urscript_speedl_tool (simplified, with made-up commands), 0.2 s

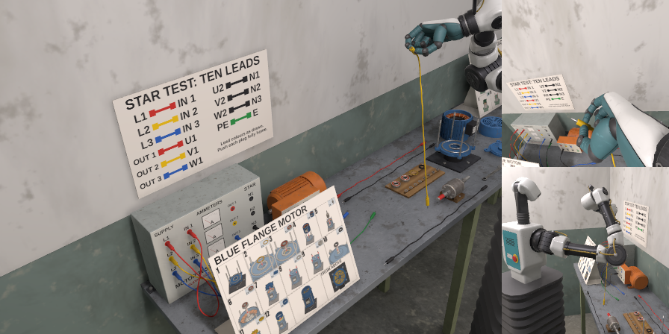R 400 420 1216, -72 62 -31, -49 -13 86, 0, tips 19 36 107, 20 54 108, 7 45 63, -10 43 55, -22 42 50. Base. Camera 1004, -5 52 85, 100 9 0

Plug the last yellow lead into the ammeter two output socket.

speedl(in_tool([0.000, 0.000, 0.000, 0.00, 0.00, 0.00]), a=5)
rq_move(255)
set_thumb([0.000, 0.000, 0.000])
set_index([0.000, 0.000, 0.000])
set_middle([0.000, 0.000, 0.000])
set_ring([0.000, 0.000, 0.000])
set_little([0.000, 0.000, 0.000])
set_base([0.000, 0.000, 0.00])
